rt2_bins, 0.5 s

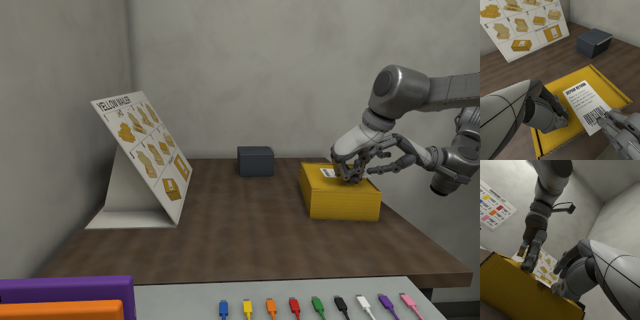R 548 -30 96, 87 3 -48, 48 2 87, 17, tips 16 34 135, 26 67 135, 7 67 135, -11 43 72. L 600 42 84, -32 -34 -89, -95 7 31, 0, tips 18 -45 135, 26 -55 135, 7 -52 134, -11 -44 68. Base. Camera 799 795 315, 10 -96 -26, -99 -10 1

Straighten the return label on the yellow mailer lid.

0 129 140 113 128 129 131 214 128 128 127 128 128 128 128 128 128 128 128 128 128 128 127 128 128 128 255 128 128 128 128 128 128 128 128 128 128 128 128 128 128 128
